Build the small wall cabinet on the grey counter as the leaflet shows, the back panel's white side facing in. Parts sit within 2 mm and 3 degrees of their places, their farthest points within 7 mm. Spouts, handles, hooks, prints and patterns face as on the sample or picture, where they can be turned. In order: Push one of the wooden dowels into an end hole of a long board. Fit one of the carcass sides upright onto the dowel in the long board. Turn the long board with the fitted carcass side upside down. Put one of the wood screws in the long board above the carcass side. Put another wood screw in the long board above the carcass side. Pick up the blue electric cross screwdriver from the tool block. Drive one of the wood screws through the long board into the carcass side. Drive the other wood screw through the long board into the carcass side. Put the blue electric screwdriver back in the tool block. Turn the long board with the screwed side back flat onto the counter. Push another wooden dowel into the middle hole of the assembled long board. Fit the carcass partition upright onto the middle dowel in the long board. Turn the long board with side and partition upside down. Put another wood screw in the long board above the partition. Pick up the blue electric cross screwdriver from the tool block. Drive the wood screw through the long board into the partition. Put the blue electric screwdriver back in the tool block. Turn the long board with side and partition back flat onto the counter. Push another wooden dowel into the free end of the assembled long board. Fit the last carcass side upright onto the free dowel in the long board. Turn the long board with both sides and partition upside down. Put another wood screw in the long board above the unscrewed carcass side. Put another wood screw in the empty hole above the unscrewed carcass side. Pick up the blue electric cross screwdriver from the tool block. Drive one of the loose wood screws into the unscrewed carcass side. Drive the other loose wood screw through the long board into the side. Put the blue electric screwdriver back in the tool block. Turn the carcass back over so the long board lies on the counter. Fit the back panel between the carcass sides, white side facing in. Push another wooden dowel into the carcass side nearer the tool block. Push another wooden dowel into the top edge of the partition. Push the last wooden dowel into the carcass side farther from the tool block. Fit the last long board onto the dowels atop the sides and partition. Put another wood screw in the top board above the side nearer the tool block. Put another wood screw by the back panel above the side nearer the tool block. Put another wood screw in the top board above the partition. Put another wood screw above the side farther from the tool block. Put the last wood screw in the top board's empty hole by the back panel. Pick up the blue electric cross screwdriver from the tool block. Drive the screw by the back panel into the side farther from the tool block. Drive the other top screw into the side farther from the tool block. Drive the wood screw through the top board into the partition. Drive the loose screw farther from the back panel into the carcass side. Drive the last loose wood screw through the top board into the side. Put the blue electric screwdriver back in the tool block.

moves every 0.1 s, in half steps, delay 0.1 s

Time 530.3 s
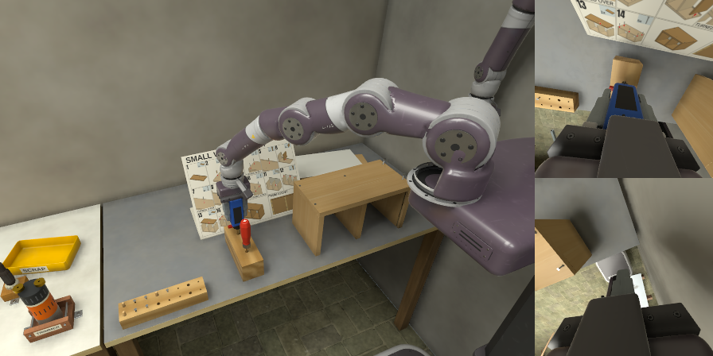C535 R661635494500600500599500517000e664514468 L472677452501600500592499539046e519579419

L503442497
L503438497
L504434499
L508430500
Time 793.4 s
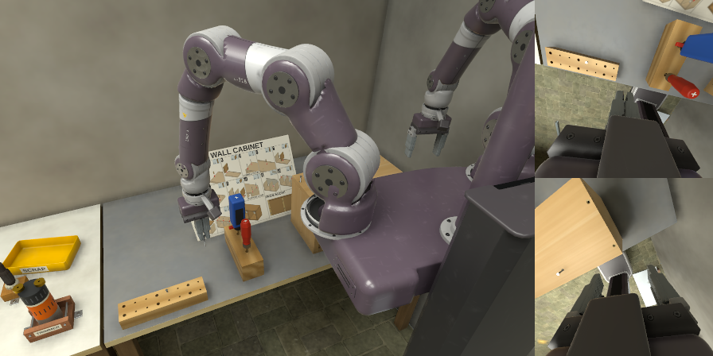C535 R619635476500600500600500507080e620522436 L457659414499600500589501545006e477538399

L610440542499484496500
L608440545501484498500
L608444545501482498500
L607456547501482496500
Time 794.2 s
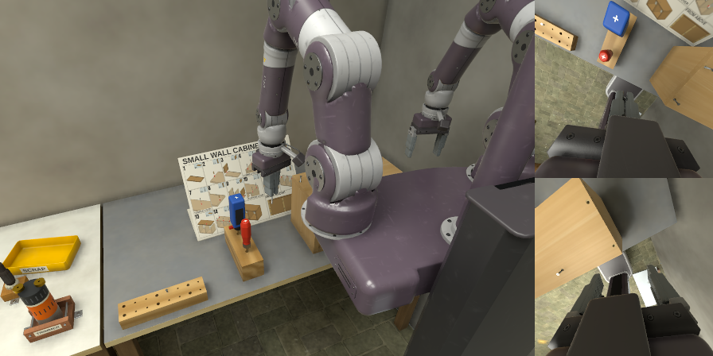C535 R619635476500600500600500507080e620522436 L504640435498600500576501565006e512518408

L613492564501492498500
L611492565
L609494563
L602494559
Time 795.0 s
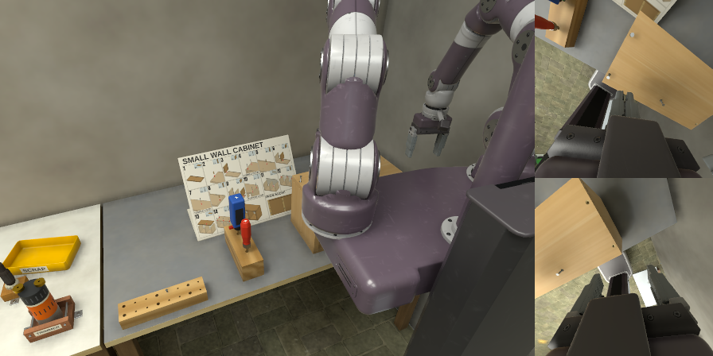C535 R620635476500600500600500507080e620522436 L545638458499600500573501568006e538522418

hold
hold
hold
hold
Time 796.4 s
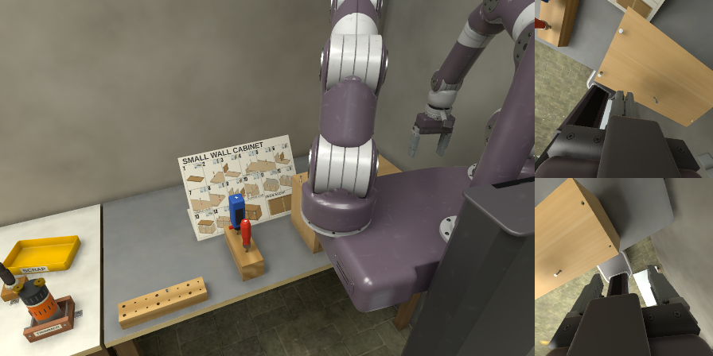C535 R623635476500600500600500504080e622522436 L549638461500600500575500566006e540523421

B521490441
B524489435
B524488432
B522489437
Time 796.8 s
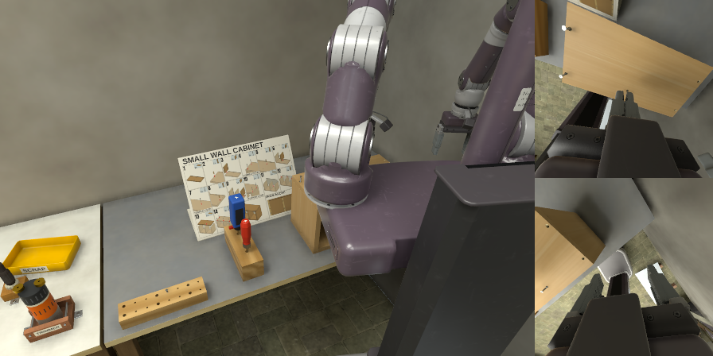C535 R644635478500600500599500486080e635522438 L569638476500600500586500551006e552523436

B519491446
B515493459
B509496474
hold
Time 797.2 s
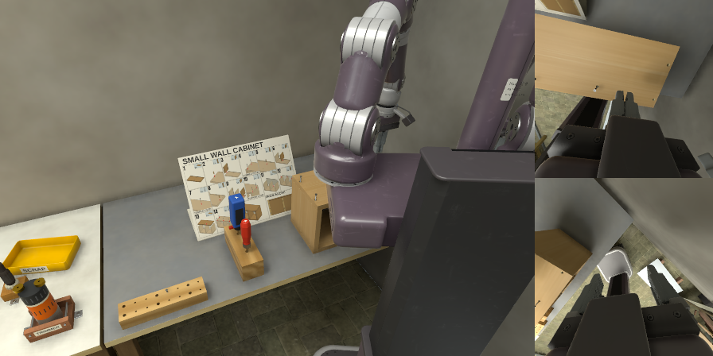C535 R663635475499600500596501472080e648522436 L588638485499600500593501538006e566523449

hold
hold
hold
hold
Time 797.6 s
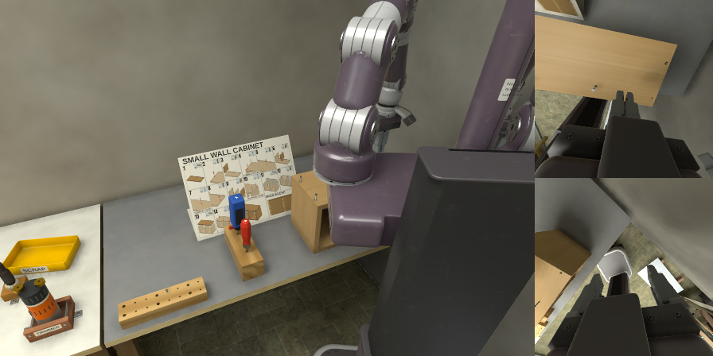C535 R662635474500600500596500471080e649522436 L588638484500600500593500537006e567523450

L516504500
L534510498
L559516496
L580520496
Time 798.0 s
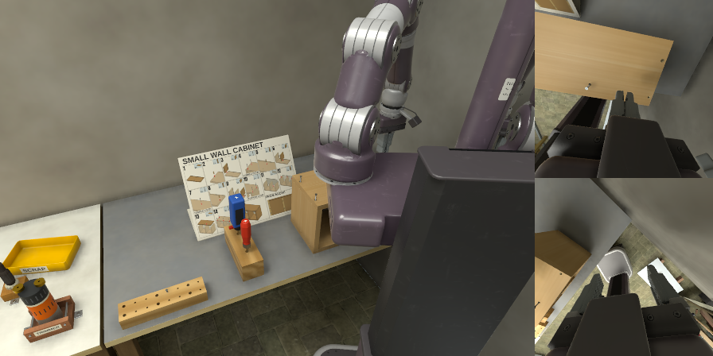C535 R663635475500600500596500471080e649522436 L593640485499600500593501537006e570525450

L588524498
L582524498
L564518498
L536510497
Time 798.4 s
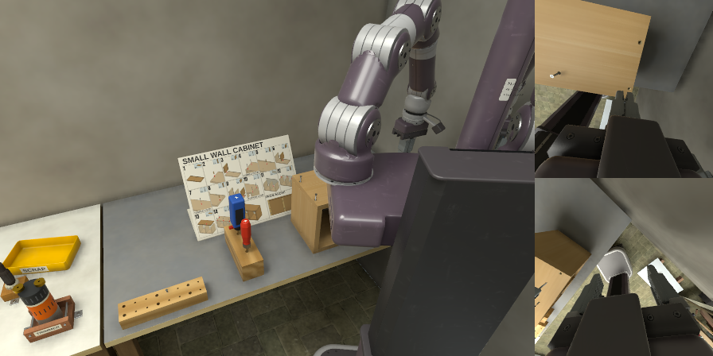C535 R663635474500600500596500471080e649522436 L611645484499600500593501537006e581533451

L516504498
hold
hold
hold
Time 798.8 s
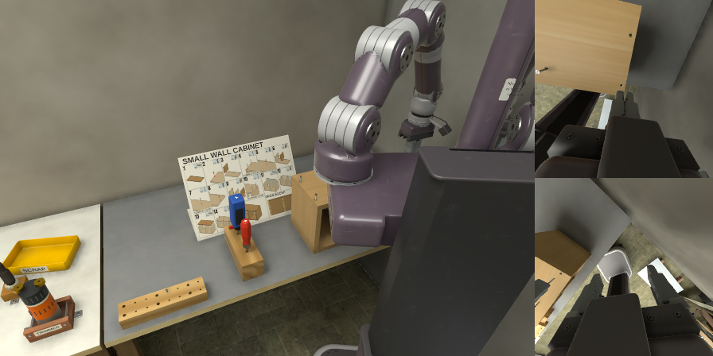C535 R663635474500600500596500471080e649522436 L615646484500600500593500537006e584535451

hold
L497510495
L494524491
L494526493
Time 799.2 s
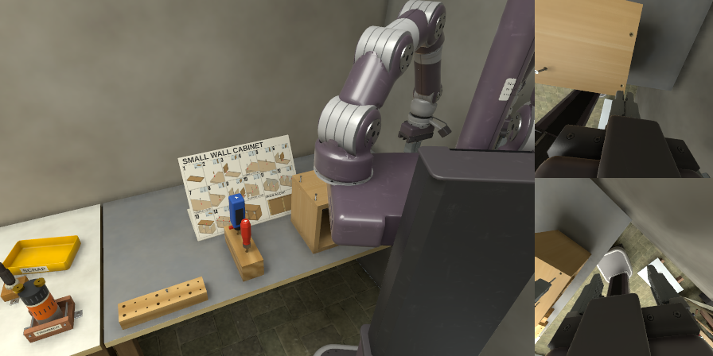C535 R663635474500600500596500471080e649522436 L615648484499600500593500537006e584536451

L495522495
L496514499
L496508501
L496506501
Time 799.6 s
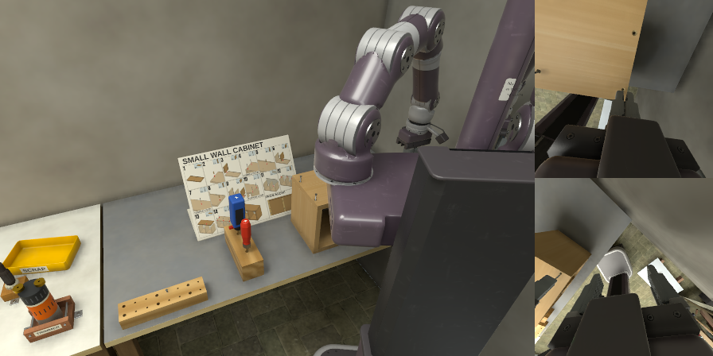C535 R663635474500600500596500471080e649522436 L614652484500600500593500537006e585539453

L496508499
L498506499
L497504497
L497502497
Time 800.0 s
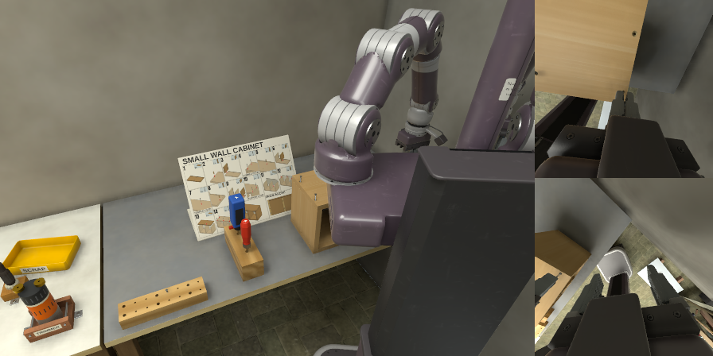C535 R663635474500600500596500471080e649522436 L614654484500600500593500537006e585540453

hold
hold
L497506497
L497512497
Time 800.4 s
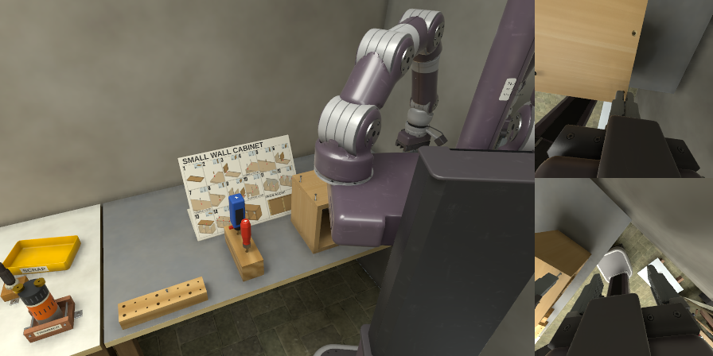C535 R663635474500600500596500471080e649522436 L614654484500600500593500537006e585541453

L497512497
L498510499
L498506499
hold
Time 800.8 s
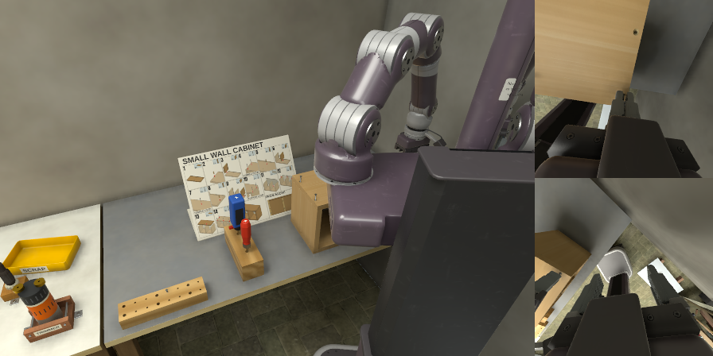C535 R663635474500600500596500471080e649522436 L614657484500600500593500537006e586543454

hold
L498498499500500498514
hold
hold
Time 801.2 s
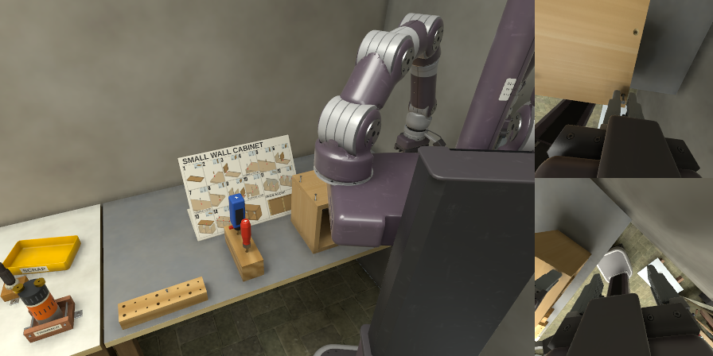C535 R663635474500600500596500471080e649522436 L614657484500600500593500537020e586543454

hold
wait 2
L496490499
L488480503
L470472512
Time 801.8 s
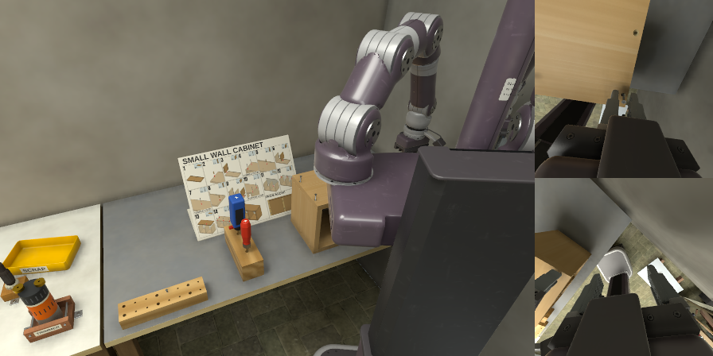C535 R663635474500600500596500471080e649522436 L614656484500600500593500537020e586542454

L448472521
L420476535
L398480544500498502500
L384484546
